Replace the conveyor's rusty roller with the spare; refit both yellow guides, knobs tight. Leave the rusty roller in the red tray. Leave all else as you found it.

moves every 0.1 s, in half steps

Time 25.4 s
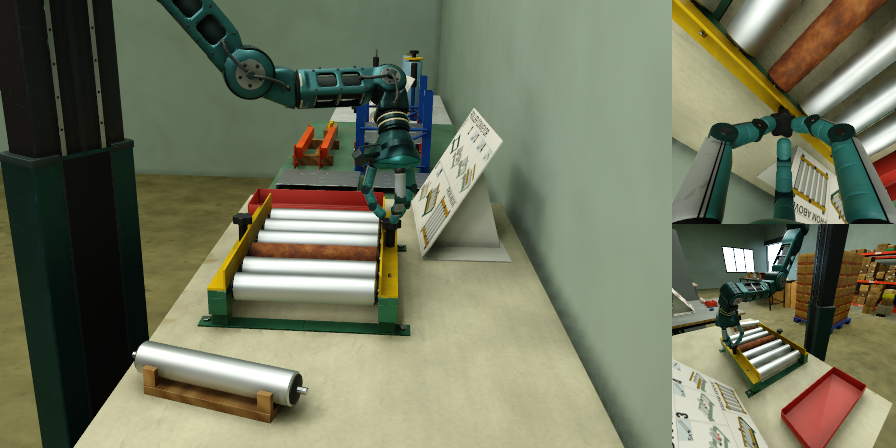C518 R528599569499600500469499595022t500480653i516509652m484510652e461535571

R501512498501386498500
R501512498501384498500i501500502
R501512498501388498500t500501500
R501512498501390498500
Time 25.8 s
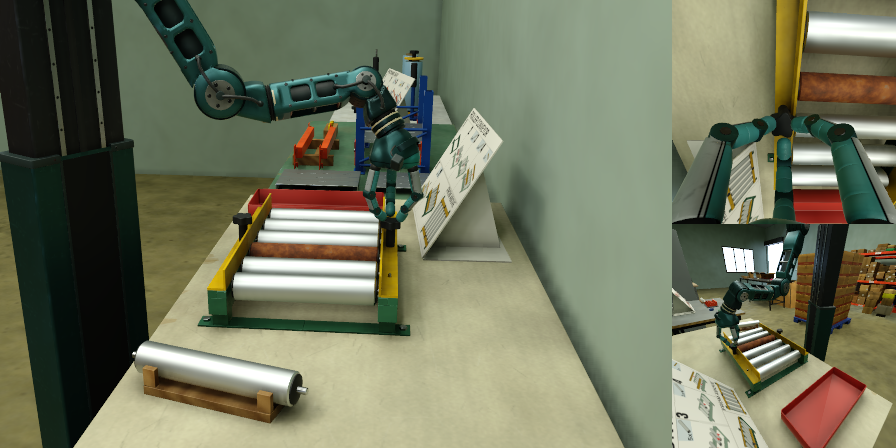C518 R527599568499600500410499543022t500480653i516509652m484509652e449543566

R503506497499414496500
R503496499499456496500
R504492499501510498500
R503492499501564498500
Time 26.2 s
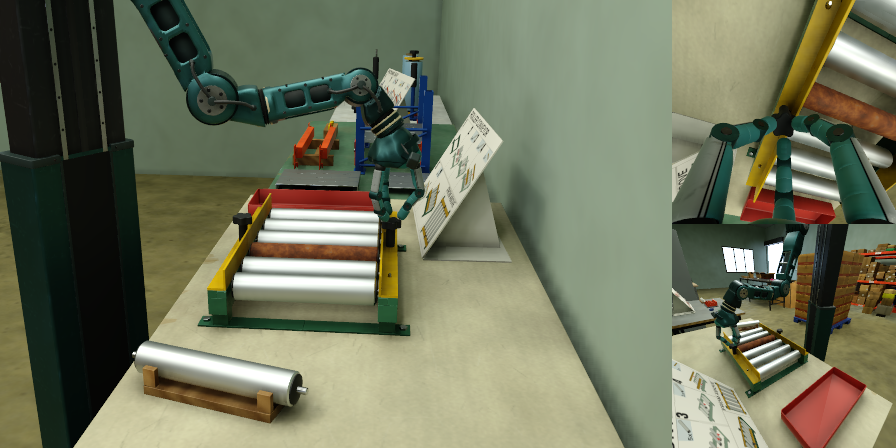C518 R528599568499600500402499522022t500481653i517510653m484509652e445545564

R500496500501598498500i500500499
R500498500500610500500
R502498501498612499500
R504498501498610499500
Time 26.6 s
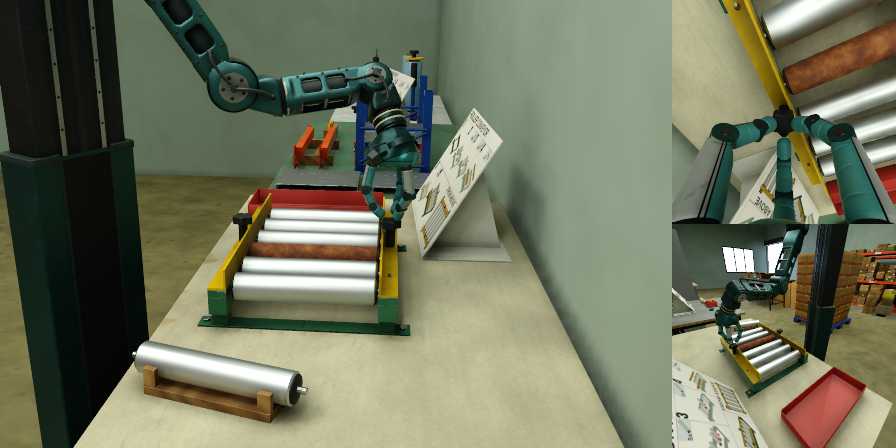C518 R528598568500600500453500588022t500481653i517510652m484509652e453540569

R504500501498610499500
R502498501500612500500
R500504500499586502500
R499514497499544502500
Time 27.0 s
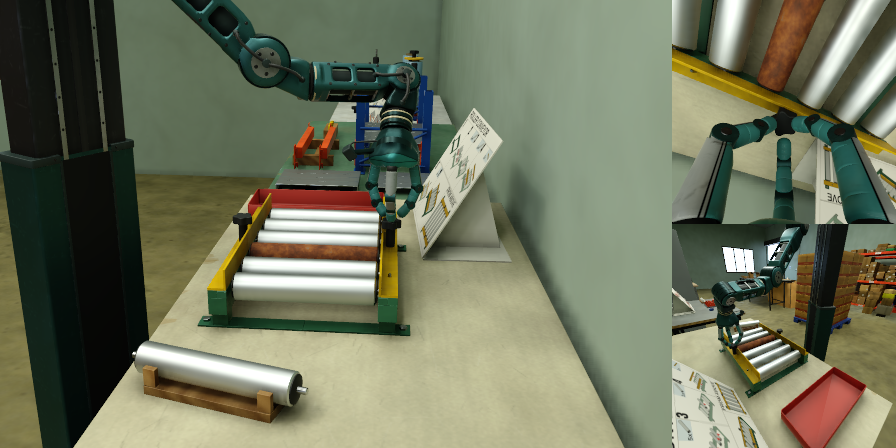C518 R528599568500600500520500598022t500481653i517510652m484509652e467529572

R498518499500488500500
R500512500500432500500
R501512498500398500500
R501512498500388500500i501500502
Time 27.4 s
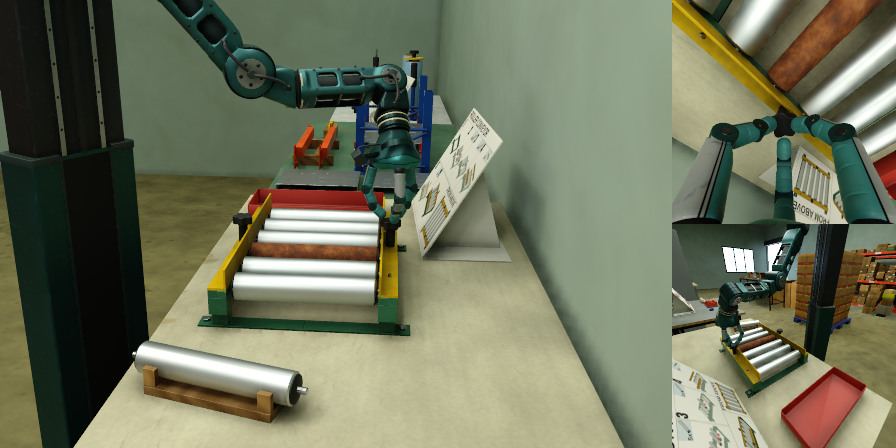C518 R528599569499600500471500596021t500481653i516509651m484510652e461534571

R501512498500386500500
R501512498501386498500
R501512498501386498500t500499500
R501512498501386498500
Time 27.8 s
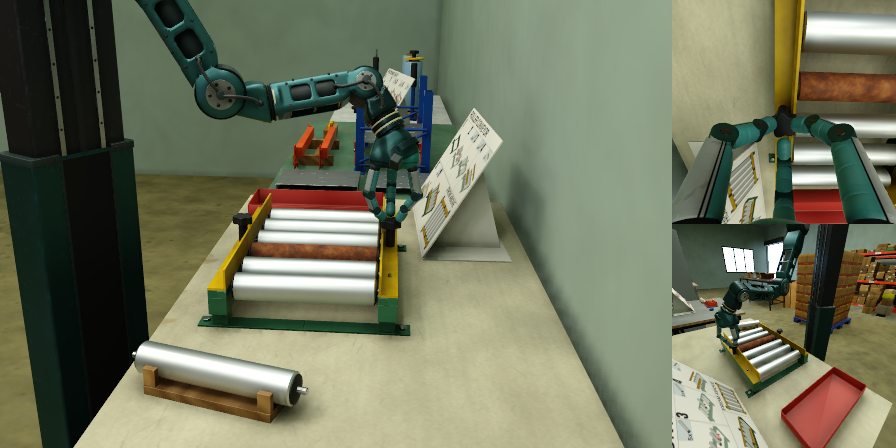C518 R527599569499600500410499544021t500481652i516509652m484510652e449543566

R503506497501410496500
R503496497501454496500i502501503
R505490497501510498500
R503492499501564498500
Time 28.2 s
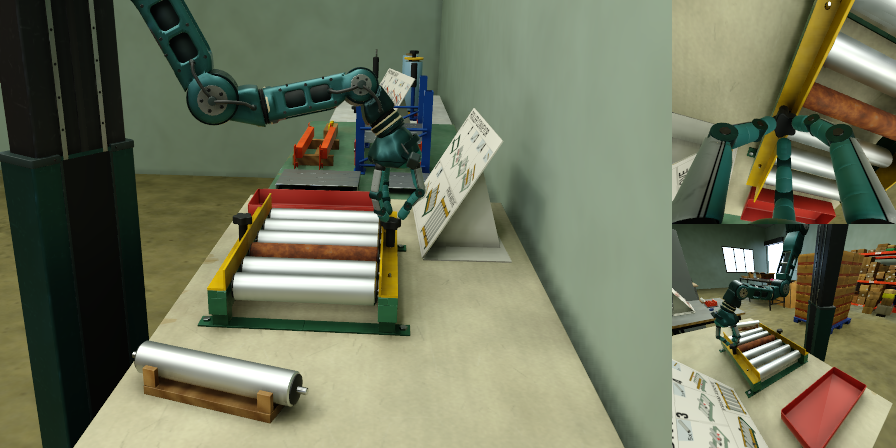C518 R528598568499600500404499528023t500480652i518510654m484510652e445545564

R499496502499598497500i500500499
R499498502498610499500i499499498
R502498501498612499500
R504498501500612500500
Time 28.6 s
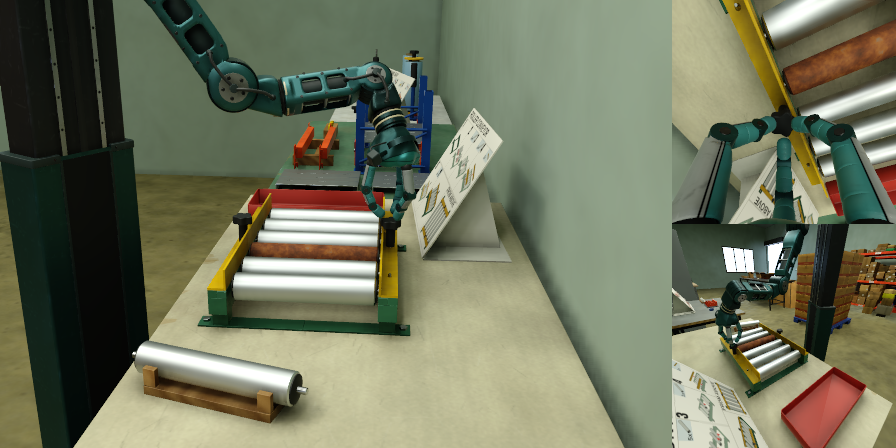C518 R527598568500600500453500588022t500480652i517510653m484509652e453540569

R504500501500612500500
R502500501500610500500
R500504500497586501500
R501512498497542501500
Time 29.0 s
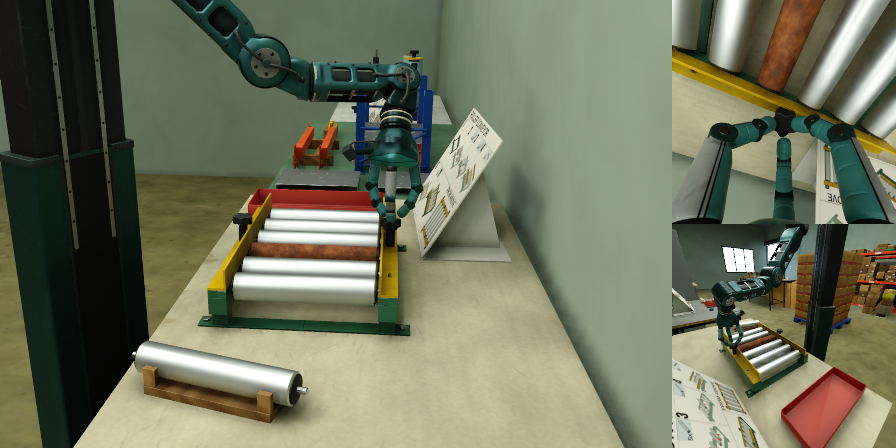C518 R528599568500600499520501598022t500480652i517510652m484509652e467529572

R500516500500486500500
R500514500502432501500m500500501
R498512499502400501500m499501501
R497512497500388500500
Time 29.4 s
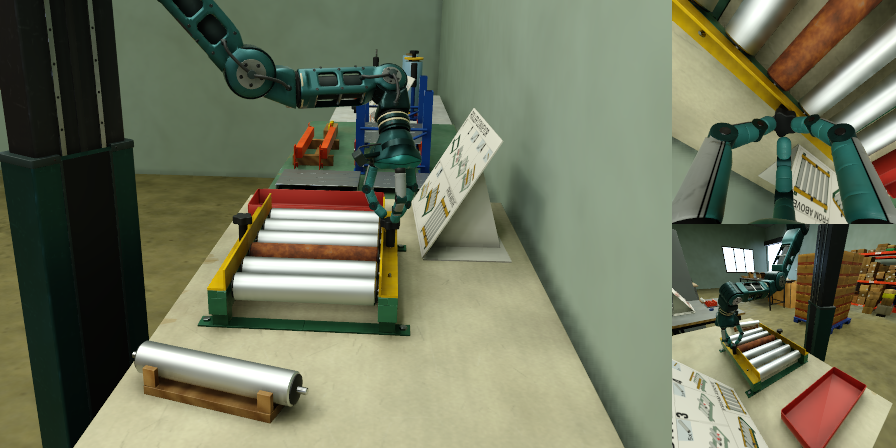C518 R528599569500600501471499596021t500480652i516509652m485509651e461534571

R497512497498386499500
R497512495498386499500i501501502m497502502
R499512496498386499500
R499512496501386498500
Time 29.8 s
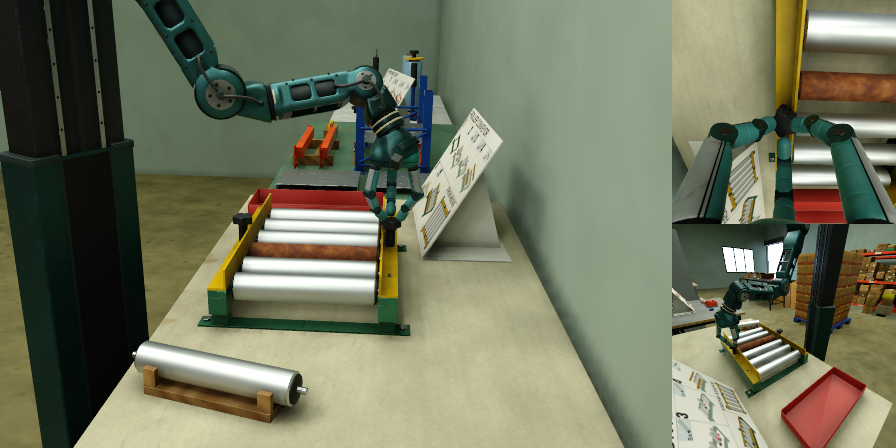C518 R528599569499600500410499544021t500480652i516509652m485509652e449543566

R502512494501412498500i502501502m496502502
R504512495499454497500
R503512497499486497500m496502502
Ri503502502
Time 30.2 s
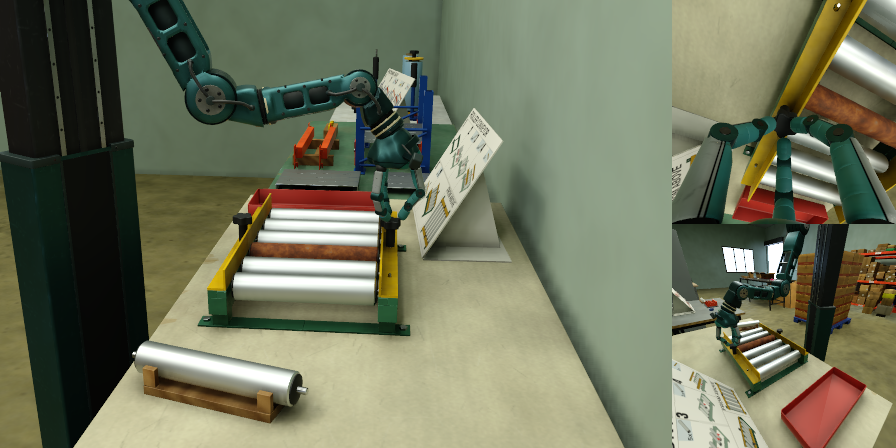C518 R528599568500600500401500516021t500480652i515509652m484509652e445545564

hold
R501506498i504502502
R501496498
R501490498500522500500m497502502
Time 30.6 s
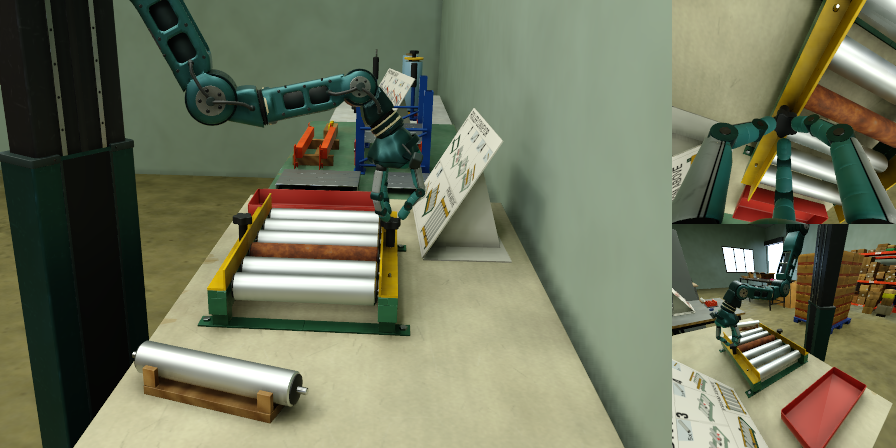C518 R528599568499600500402499518025t500480652i518510653m481511653e445545563

R501492498500566500500
R500494500498598499500i499500499m502499499
R499498502498610499500i498499499
R501498503498612499500
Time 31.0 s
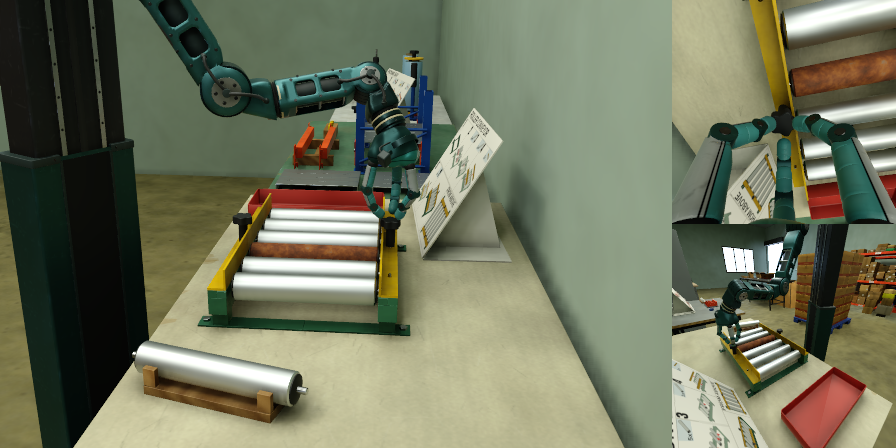C518 R527598568500600501436499577024t500480652i518510653m482510653e451542567

R504500501498610499500t500501500
R504500499498610499500
R503500499500610500500
R501504498500586500500
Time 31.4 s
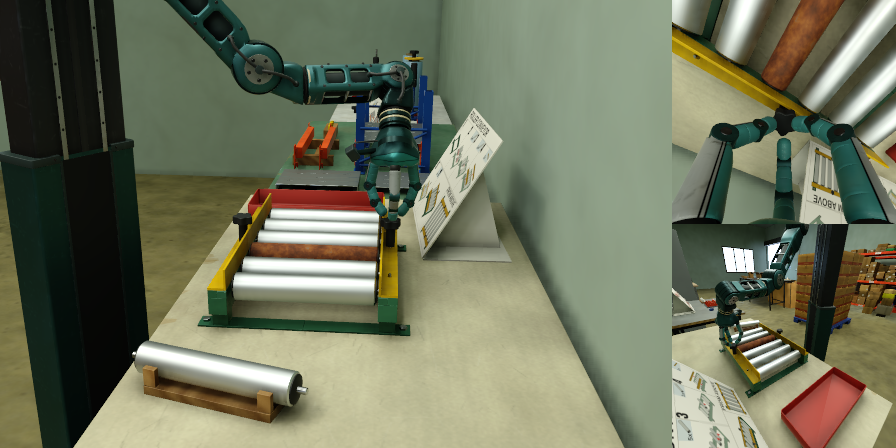C518 R528598568500600500511500599023t500481652i517510653m483510653e464532571

R498514499499544502500
R497516501499488502500
R500512500500434500500
R498512499500400500500
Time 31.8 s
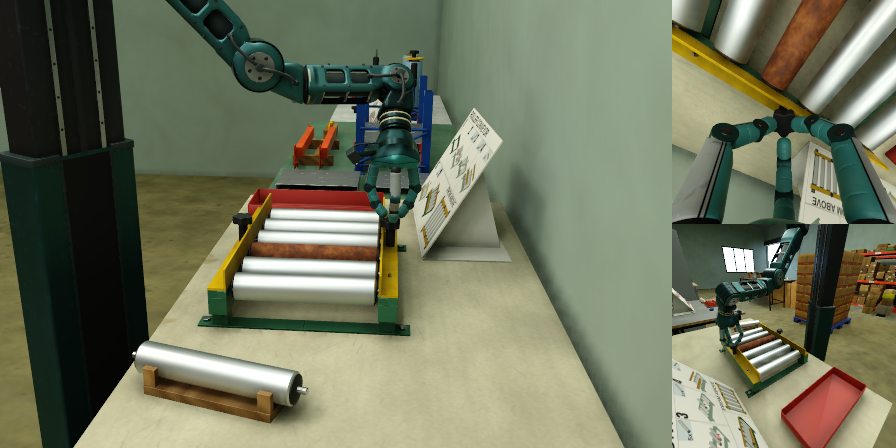C518 R528599568500600500491500600021t500481652i516509652m484509652e465531572

R498512499500388500500
R499512497500384500500
R499512497500384500500
R499512496498386499500
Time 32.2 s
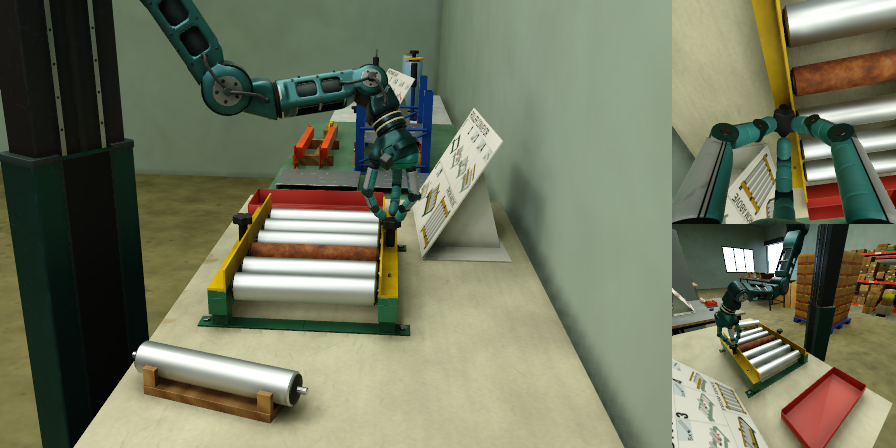C518 R528599569499600501421499561021t500481652i516509652m484509652e451541568

R499512496499386497500m498501501
R501506496499412496500i501501501
R501494496499454497500m498501502
R501490496501510498500
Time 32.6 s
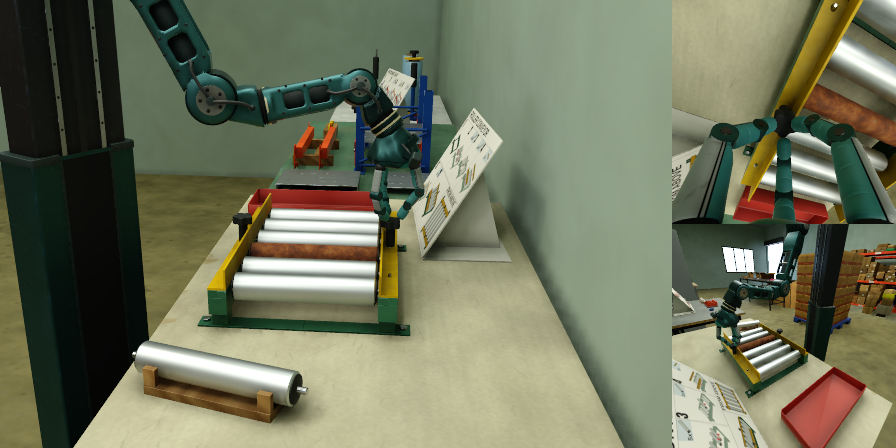C518 R528598568499600500402499518023t500481652i517510653m482510653e445545564

R503492499501564498500
R500496500498598499500m501500499
R499496502498610499500
R502498501499612497500
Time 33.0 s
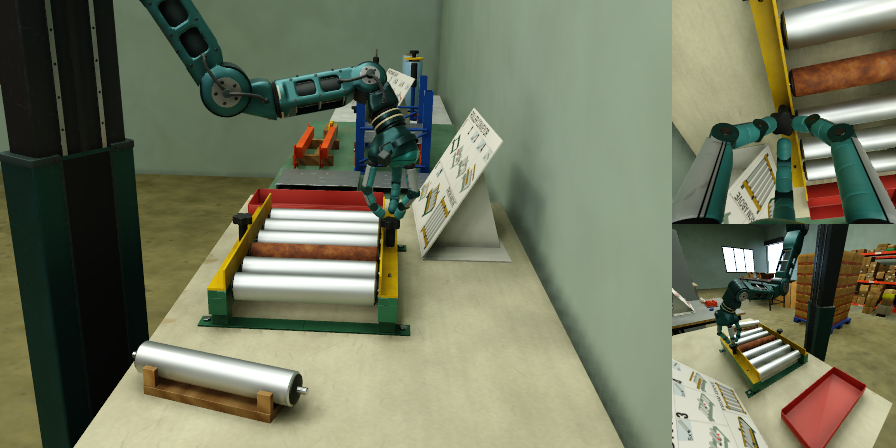C518 R527598568500600500436500577022t500481652i517510653m483510653e450542567

R504500501498612499500
R504500499500610500500
R502498501500610500500
R500504500499586502500
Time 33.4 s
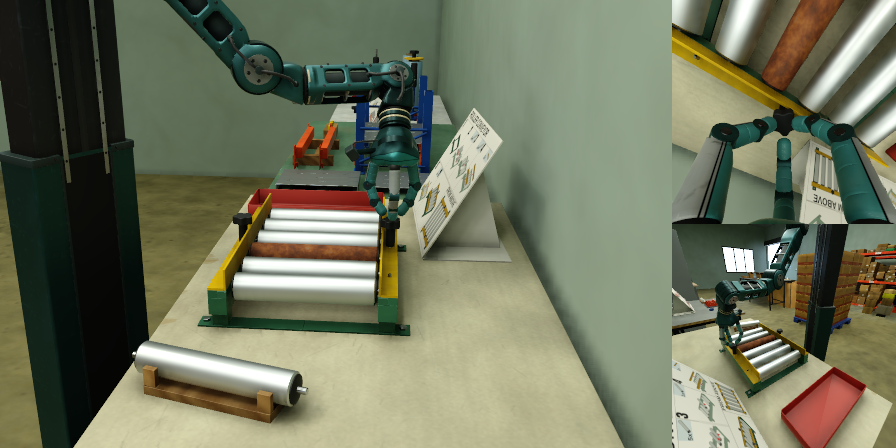C518 R528598568500600500511500599022t500481652i517510653m483510652e464532571

R500514500499544502500
R498518499500488500500
R500510500500432500500
R500510500500398500500i499500500
